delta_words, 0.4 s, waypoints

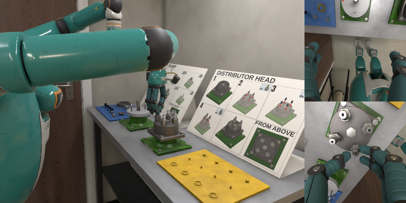R 23 222 798, -1 100 1, -52 0 -86, 15, tips 0 -17 145, 12 16 147, -12 15 147. L -155 80 942, 0 100 0, 49 0 -87, 126, tips 0 75 145, 12 -74 147, -12 -74 147. Base. Camera 355, 1 23 97, 100 -2 0

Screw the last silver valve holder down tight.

R left 1 ccw 14 close 15t500508500i500493500m500491500 L right 0 B500500500
